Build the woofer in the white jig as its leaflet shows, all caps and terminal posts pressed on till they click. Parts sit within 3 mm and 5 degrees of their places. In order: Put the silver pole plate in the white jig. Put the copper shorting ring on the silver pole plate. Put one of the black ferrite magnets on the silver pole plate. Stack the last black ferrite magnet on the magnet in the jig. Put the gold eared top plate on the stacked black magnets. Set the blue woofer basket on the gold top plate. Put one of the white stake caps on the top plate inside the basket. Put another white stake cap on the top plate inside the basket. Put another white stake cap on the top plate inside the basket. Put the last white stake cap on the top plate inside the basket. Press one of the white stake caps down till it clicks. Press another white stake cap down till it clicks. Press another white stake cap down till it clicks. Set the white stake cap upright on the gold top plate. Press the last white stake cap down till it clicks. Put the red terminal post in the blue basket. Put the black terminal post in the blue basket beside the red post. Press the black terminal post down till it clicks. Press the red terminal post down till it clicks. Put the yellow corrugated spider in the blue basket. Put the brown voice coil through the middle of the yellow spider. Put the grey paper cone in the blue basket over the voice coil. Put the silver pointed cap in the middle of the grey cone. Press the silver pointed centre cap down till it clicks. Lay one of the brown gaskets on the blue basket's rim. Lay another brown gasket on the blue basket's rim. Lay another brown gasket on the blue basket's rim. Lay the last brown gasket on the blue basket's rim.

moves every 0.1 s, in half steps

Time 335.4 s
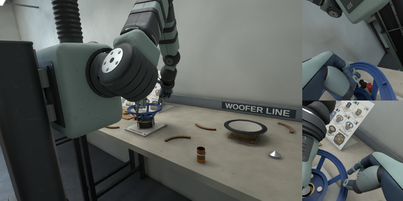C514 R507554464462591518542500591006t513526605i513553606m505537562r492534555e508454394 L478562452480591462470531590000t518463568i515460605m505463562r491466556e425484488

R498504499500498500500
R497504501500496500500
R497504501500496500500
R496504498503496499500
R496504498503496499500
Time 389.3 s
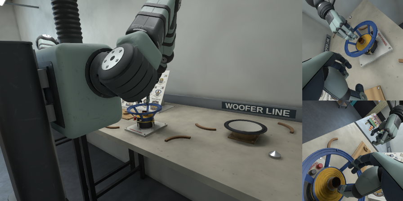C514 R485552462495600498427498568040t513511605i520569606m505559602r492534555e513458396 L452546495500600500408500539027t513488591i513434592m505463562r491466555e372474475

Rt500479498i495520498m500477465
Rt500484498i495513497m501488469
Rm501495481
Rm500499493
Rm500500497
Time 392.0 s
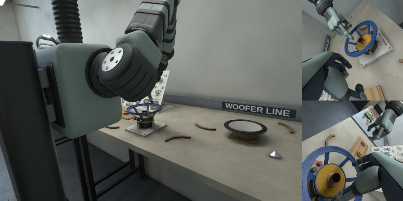C514 R489550460497600497435501576052t513493604i513579606m505537562r492534555e513455392 L452546495500600500408500539027t513488591i513434592m505463562r491466555e372474475

R536494475492534494500t500510501i500489500
R538496476490536493500t500507500i500489500
R541498475489538495500t500506499i500489500
R541500475491538496500t500508499i500489500
R539500474491538496500t500509499i500495500
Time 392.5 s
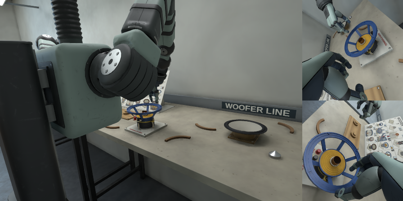C514 R499550454500599488464511593030t513506605i513562605m505537562r492534555e510449387 L452546495500600500408500539027t513488591i513434592m505463562r491466555e372474475

R540500473488536497500t500509500i500496500
R542500473488536497500t500509500
R541502475490538497500t500503500
R541504475489538499500t500509498i501488497m500500499r500500499
R541504475488538501500t499501500i499499500m500500501r500500501
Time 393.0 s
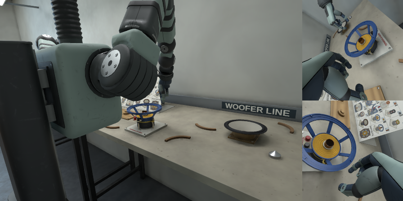C514 R510550448496598479497521598017t513517604i513556605m505537562r492534555e508447384 L452546495500600500408500539027t513488591i513434592m505463562r491466555e372474475

R541502475488538501500t499503500m500500501
R542502473489536499500t500508499i500496499m500500499r499500500
R542504473490536502500t502522494i503480493m500500497r500500498
R542504473490538502500t500501500i500503500m500500499r500500499
R542506473489538504500m500500501r500500501
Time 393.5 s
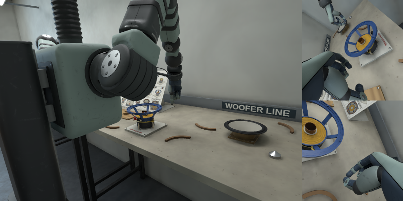C514 R521551442487595472530531590000t513532602i514544602m505537561r492534554e509447383 L452546495500600500408500539027t513488591i513434592m505463562r491466555e372474475

R543506474489536504500
R543506474489536504500r500500501
R542504473491538505500
R542504473492538507500
R542506473492536507500
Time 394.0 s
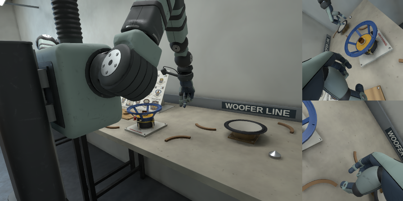C514 R531553436472591471556540572013t512521604i513558605m505537562r492534556e514448382 L452546495500600500408500539027t513488591i513434592m505463562r491466555e372474475

R542508472492536507500
R542506472492538507500
R542506472492538507500
R542506472493538510500
R542508472495538511500
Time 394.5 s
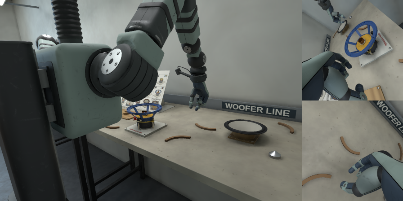C514 R542555430457587476574550546013t512521604i513558605m505537562r492534556e521451380 L452546495500600500408500539027t513488591i513434592m505463562r491466555e372474475

R542508472496536509500
R542508469496536509500
R541506471496538509500
R541508471497538512500
R542508472497536512500
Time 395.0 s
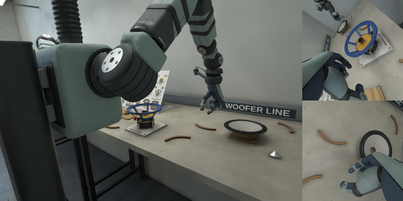C514 R553557423443581490580558517013t512521604i513558605m505537562r492534556e530455376 L452546495500600500408500539027t513488591i513434592m505463562r491466555e372474475

R542508469499536511500
R542508469499538511500
R542508469499538511500
R539508470501538512500
R539510470502536510500
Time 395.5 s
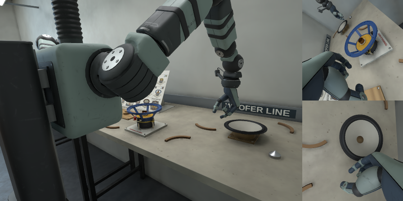C514 R563559417435575511574566490013t512521604i513558605m505537562r492534556e538460370 L452546495500600500408500539027t513488591i513434592m505463562r491466555e372474475

R541508471502536510500
R539510470504538511500
R537510469504538511500
R538510467505538509500
R537510469505538509500
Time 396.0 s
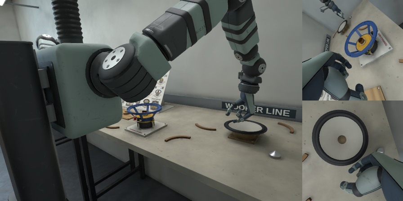C514 R574561410436568535560573468013t512521604i513558605m505537562r492534556e546466361 L453546494500600500408500539027t513488591i513434592m505463562r491466555e372474475

R539510470506538510500
R536510471506536510500
R536510471507536508500
R536512471507538508500
R536512471508538506500
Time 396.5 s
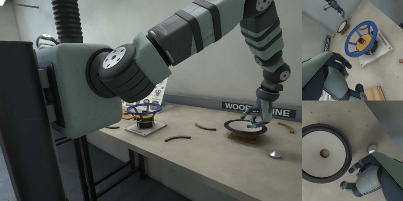C514 R585564404447560559541580455013t512521604i513558605m505537562r492534556e551472350 L453546494500600500408500539027t513488591i513434592m505463562r491466555e372474475

R536512471508538506500
R534514472508536506500
R531514473508534506500
R529514476509532504500
R525514481508528502500
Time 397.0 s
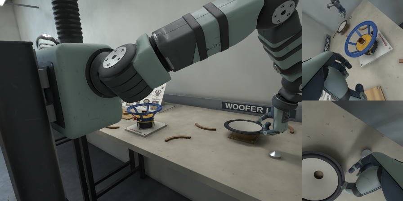C514 R594568398466553578521585451013t512521604i513558605m505537562r492534556e554479340 L453545494500600500408500539027t513488591i513434592m505463562r491466555e372474475

R519514484506522501500
R512514488504516502500
R506508492
hold
R498498499
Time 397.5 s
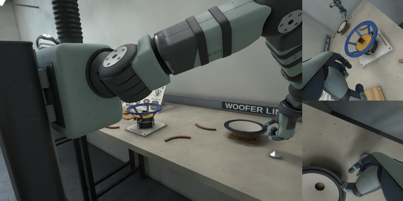C514 R598571396475550583514586452013t512521604i513558605m505537562r492534556e555483336 L453546494500600500408499539027t513488591i513434592m505463562r491466555e372474475

hold
R497500501
R499512511
R499524521501500498500
R495524533
R489512541
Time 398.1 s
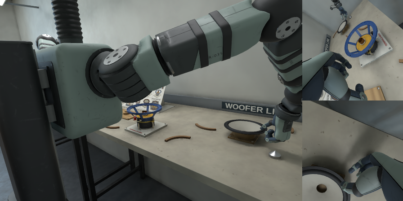C514 R598575400475550583515587452013t512521604i513558605m505537562r492534556e556485340 L453545494500600500408499539027t513488591i513434592m505463562r491466555e372474475

R486504538
R486500529
R492498516
hold
hold
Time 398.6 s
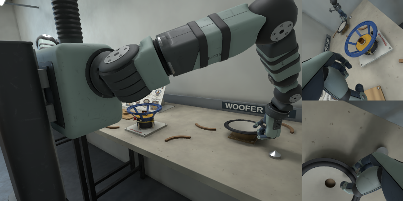C514 R596575407475550583515587452013t512521604i513558605m505537562r492534556e557486343 L453545494500600500408499539027t513488591i513434592m505463562r491466555e372474475

hold
R500498496
R501498494502500501500t500501500
Rt500504500i500497500
hold
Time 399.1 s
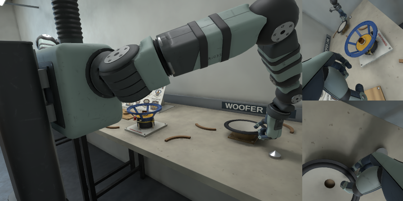C514 R596575406475549583514587453011t512523604i513557605m505537562r492534556e557486343 L453545494500600500408499539027t513488591i513434592m505463562r491466555e372474475

R499500497t500504500i500496500
Rt500503500i500496500
Rt500503500i500496500
R498498499t500503500i500496500
Rt500503500i500496500
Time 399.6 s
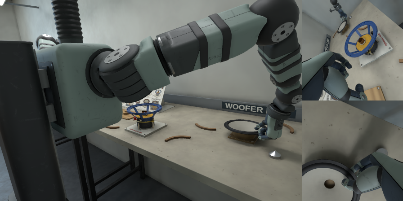C514 R596575406475549583514587453003t513528604i513551605m505537562r492534556e557486343 L453546494500600500408499539027t513488591i513434592m505463562r491466555e372474475

Rt500503500i500496500
Rt500503500i501496500
Rt500503500i501496500
Rt500503500i501496500
Rt500501500i500497500
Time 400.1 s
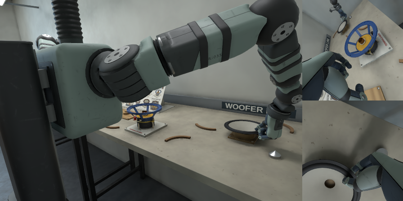C514 R596575406475549583514587453000t513531605i514546606m505537562r492534556e557486343 L453545494500600500408499539027t513488591i513434592m505463562r491466555e372474475

Rt500504499i500496499r500500499
Rt501508497i501493497m500500497r500500497
Rt501510496i501492496
Rt501511497i501492497
R498490499m500500497r500500498
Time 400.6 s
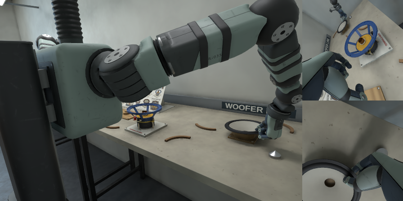C514 R596575406475549583514587453000t513533604i514544605m505537559r492534553e557486343 L453546494500600500408499539027t513488591i513434592m505463562r491466555e372474475

R498480499r500500498
R499464497m500500497r500500498
R494454499i502491497m500500497r500500498
R473450509
R450452520498496499500m500500498r500500498
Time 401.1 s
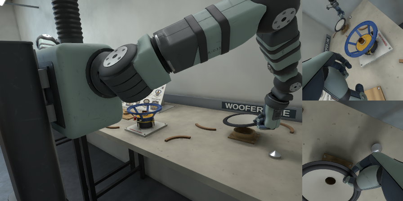C514 R593565408475550583514587453000t513533604i515544605m505537555r492534550e555480341 L453545494500600500408499539027t513488591i513434592m505463562r491466555e372474475

R430456531496494498500
R416460535496494498500m500501498r500501498
R408464540497494501500
R407468542497492501500
R407470542498492499500
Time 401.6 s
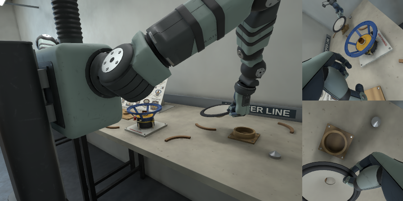C514 R571556417470552580518585451000t513533604i515544605m505538553r492535548e550470340 L453545494500600500408499539027t513488591i513434592m505463562r491466555e372474475

R405470541498492499500r500501499
R403472540498492499500
R403474540496492498500
R405476541496494498500
R404476543497494501500
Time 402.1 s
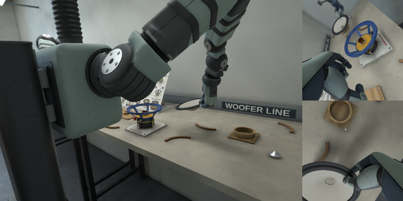C514 R546550428466555576523583450000t513533604i515544605m505538553r492536547e545462346 L452546494500600500408499539027t513488591i513434592m505463562r491466555e372474475

R404478543497492501500
R403480540498492499500t502510496
R403482540498492499500
R403482540498492499500
R402484542496492498500
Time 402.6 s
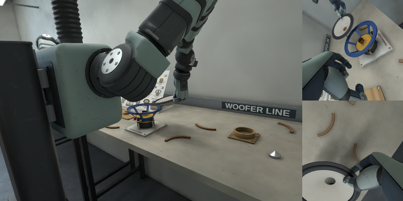C514 R520545439462558572527582449000t513533604i515544605m505538553r492536547e538456359 L452546495500600500408499539027t513488591i513434592m505463562r491466555e372474475

R403488540496494498500
R406492539498494499500
R411496537498492499500
R424506533t503509497i500492497
R441518525500496500500
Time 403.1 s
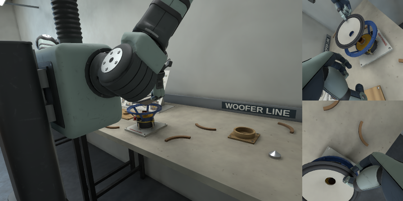C514 R497545449459560569531580448000t513532604i514544605m505538553r492536547e527452376 L452546495500600500408500539027t513488591i513434592m505463562r491466555e372474475

R467530513
R488534501500498500500
R500524496
hold
hold
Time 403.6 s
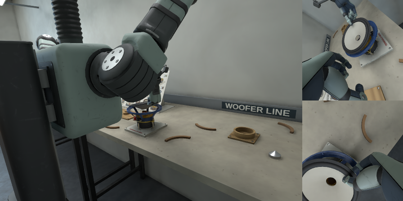C514 R494551450458560568532580449000t514532604i514544605m505538553r492536547e525455382 L453546495500600500408499539027t513488591i513434592m505463562r491466555e372474475

hold
R499504497503500504500
R502510496508500506500
R503514495512498508500
R501514494513498506500
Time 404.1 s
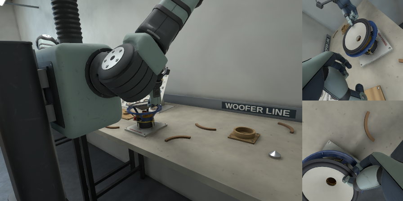C514 R494553450455554571528584454000t514532604i514544605m505538553r492536547e529457381 L452546495500600500408500539027t513488591i513434592m505463562r491466555e372474475

R500514496511498505500t500510497
R499514497507498503500
R499508497
R500502496502500501500
hold
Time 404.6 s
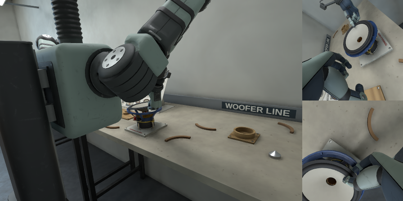C514 R494555449453550573527587458000t513532604i514544605m505538553r492536547e532460381 L452546495500600500408500539027t513488591i513434592m505463562r491466555e372474475

hold
R501498498499500502500
R500500500496502505500
R502500501494502508500
R500502500495502506500
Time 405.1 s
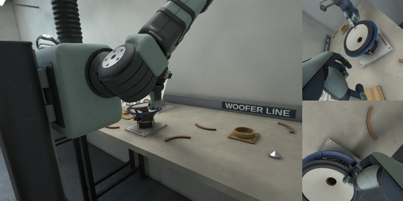C514 R494555450452550572523586455000t513532604i514544605m505538553r492536547e533461381 L452546495500600500408500539027t513488591i513434592m505463562r491466555e372474475

R501502498498500504500
R500502496
R501502494
R501502494
R502502496
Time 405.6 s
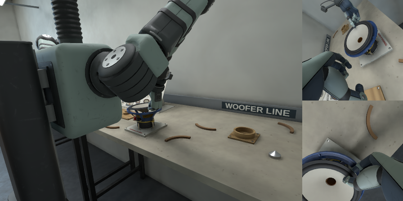C514 R494556449452550572522586455000t513533604i514544605m505538553r492536547e533462381 L452546495500600500408500539027t513488591i513434592m505463562r491466555e372474475

R502502496
R501504498
R499504497
R499504497
hold
